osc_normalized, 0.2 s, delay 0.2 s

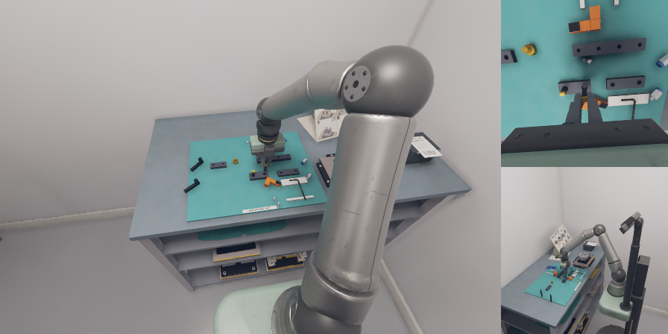R 520 4 82, -1 0 -100, 0 -100 0, 9. Base. Head -9 49. Camera 10 138 660, 65 -10 -75, -15 -99 0

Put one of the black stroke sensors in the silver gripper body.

[-0.012, -0.066, 0.173, 0.000, 0.000, 0.000, 1.00, 0.000, 0.000, 0.000, 0.000, 0.000]
